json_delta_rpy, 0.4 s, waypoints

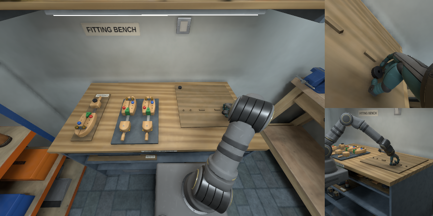R 497 -270 10, 0 0 -100, 99 -12 0, 26, tips 13 13 90, 13 66 92, 5 37 62. Base. Head 0 49. Camera 17 158 623, 65 0 -76, 0 -100 0

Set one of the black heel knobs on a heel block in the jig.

{"arm": {"position": {"x": 0.3, "y": 0.3, "z": -0.7}, "grip": 0.25, "thumb": {"thumb_x": 0.0, "thumb_y": 4.0, "thumb_z": 0.0}, "index": {"index_x": 0.0, "index_y": -5.0, "index_z": 0.0}, "middle": {"middle_x": 0.0, "middle_y": -0.8, "middle_z": -0.6}}}
